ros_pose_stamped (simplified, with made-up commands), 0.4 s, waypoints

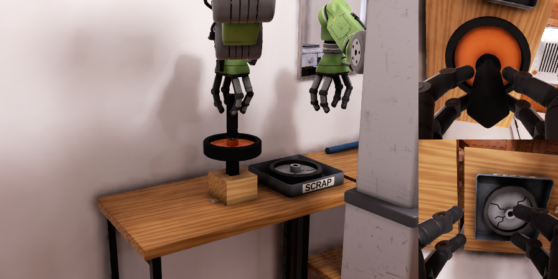R 460 -428 969, 0 0 -100, -1 100 0, 55, tips 18 -35 147, 18 36 147, -18 35 147, -18 -35 147. L 546 -134 987, 0 0 -100, -100 -7 0, 29, tips 18 22 146, 18 -23 146, -18 -22 147, -18 22 147. Base. Camera -495 673 1274, 79 -55 -27, -58 -82 -2
right_pose: {position: {x: 0.4603, y: -0.4279, z: 0.9688}, orientation: {x: -0.003, y: 1.000, z: 0.000, w: 0.002}}
right_gripper: {position: 0.0549}
right_thumb: {thumb_x: 0.0183, thumb_y: -0.0354, thumb_z: 0.1466}
right_index: {index_x: 0.0184, index_y: 0.0356, index_z: 0.1467}
right_middle: {middle_x: -0.0184, middle_y: 0.0350, middle_z: 0.1468}
right_ring: {ring_x: -0.0184, ring_y: -0.0353, ring_z: 0.1466}
left_pose: {position: {x: 0.5456, y: -0.1344, z: 0.9868}, orientation: {x: 0.730, y: -0.683, z: 0.000, w: 0.000}}
left_gripper: {position: 0.0295}
left_thumb: {thumb_x: 0.0183, thumb_y: 0.0222, thumb_z: 0.1463}
left_index: {index_x: 0.0184, index_y: -0.0233, index_z: 0.1464}
left_middle: {middle_x: -0.0184, middle_y: -0.0224, middle_z: 0.1468}
left_ring: {ring_x: -0.0184, ring_y: 0.0225, ring_z: 0.1468}
base: {forward: 0.0000, left: 0.0000, turn_left: 0.000}

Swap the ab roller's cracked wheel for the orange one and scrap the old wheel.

right_pose: {position: {x: 0.4604, y: -0.4279, z: 0.9688}, orientation: {x: -0.003, y: 1.000, z: 0.001, w: 0.002}}
right_gripper: {position: 0.0548}
right_thumb: {thumb_x: 0.0181, thumb_y: -0.0353, thumb_z: 0.1465}
right_index: {index_x: 0.0184, index_y: 0.0357, index_z: 0.1466}
right_middle: {middle_x: -0.0184, middle_y: 0.0355, middle_z: 0.1467}
right_ring: {ring_x: -0.0184, ring_y: -0.0358, ring_z: 0.1467}
left_pose: {position: {x: 0.5460, y: -0.1343, z: 0.9869}, orientation: {x: 0.726, y: -0.688, z: -0.001, w: 0.000}}
left_gripper: {position: 0.0182}
left_thumb: {thumb_x: 0.0183, thumb_y: 0.0161, thumb_z: 0.1463}
left_index: {index_x: 0.0184, index_y: -0.0173, index_z: 0.1464}
left_middle: {middle_x: -0.0184, middle_y: -0.0149, middle_z: 0.1468}
left_ring: {ring_x: -0.0184, ring_y: 0.0139, ring_z: 0.1468}
base: {forward: 0.0002, left: 0.0001, turn_left: 0.000}
